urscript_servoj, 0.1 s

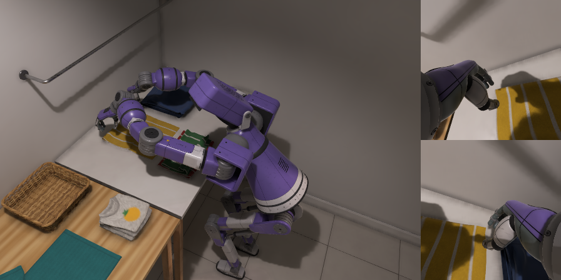R joints 134 15 -92 55 63 -77 65, 739 -103 907, 0 1 -100, 93 -37 0, 39, tips 15 20 124, 21 74 125, 4 74 126, -12 74 122. L joints 135 17 -94 57 65 -76 65, 739 116 908, 0 0 -100, -93 -37 0, 39, tips 15 -20 124, 21 -74 125, 4 -74 126, -13 -74 122. Torso joints 267. Base. Camera -191 1063 2032, 27 -67 -69, -90 -42 5
servoj([2.3401, 0.2610, -1.6008, 0.9681, 1.1071, -1.3496, 1.1267]) # right
rq_move(151) # right
set_thumb([0.015, 0.020, 0.124]) # right
set_index([0.021, 0.074, 0.125]) # right
set_middle([0.004, 0.074, 0.126]) # right
set_ring([-0.012, 0.074, 0.122]) # right
servoj([2.3588, 0.2932, -1.6404, 0.9907, 1.1344, -1.3265, 1.1273]) # left
rq_move(151) # left
set_thumb([0.015, -0.020, 0.124]) # left
set_index([0.021, -0.074, 0.125]) # left
set_middle([0.004, -0.074, 0.126]) # left
set_ring([-0.013, -0.074, 0.122]) # left
set_torso([0.267])
set_base([0.000, 0.000, 0.0000])

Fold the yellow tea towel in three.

servoj([2.3211, 0.2723, -1.5830, 0.9559, 1.1188, -1.2757, 0.9970]) # right
rq_move(149) # right
set_thumb([0.015, 0.019, 0.124]) # right
set_middle([0.004, 0.075, 0.126]) # right
set_ring([-0.012, 0.075, 0.122]) # right
servoj([2.3399, 0.3012, -1.6233, 0.9746, 1.1461, -1.2562, 0.9944]) # left
rq_move(150) # left
set_thumb([0.015, -0.019, 0.124]) # left
set_ring([-0.013, -0.075, 0.122]) # left
